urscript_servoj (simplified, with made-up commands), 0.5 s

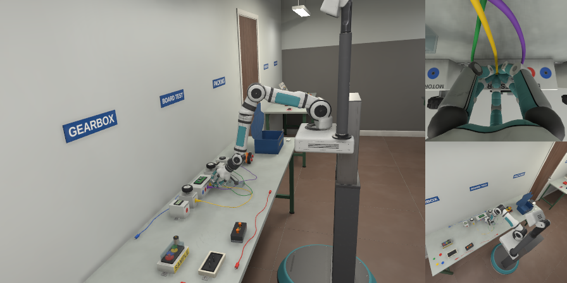R joints -14 65 104 17 -34 -40, 678 112 46, 70 0 -71, 57 59 57, 4, tips 0 -12 146, 15 -3 147, 8 7 145, -4 6 143, -7 -5 144. Torso joints 833. Base. Camera -27 1761 843, 37 -89 -28, -93 -36 -8
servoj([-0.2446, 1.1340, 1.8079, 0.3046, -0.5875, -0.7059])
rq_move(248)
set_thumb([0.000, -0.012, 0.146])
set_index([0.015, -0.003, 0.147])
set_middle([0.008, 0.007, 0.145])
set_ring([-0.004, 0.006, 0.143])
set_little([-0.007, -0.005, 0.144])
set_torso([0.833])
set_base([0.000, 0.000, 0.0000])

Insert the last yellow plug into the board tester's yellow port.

servoj([-0.2430, 1.1381, 1.7966, 0.3082, -0.5883, -0.7084])
rq_move(255)
set_thumb([0.000, -0.004, 0.140])
set_index([-0.002, 0.001, 0.136])
set_middle([-0.001, -0.002, 0.137])
set_ring([0.001, -0.001, 0.137])
set_little([0.003, 0.001, 0.136])
set_base([0.000, 0.000, 0.0001])
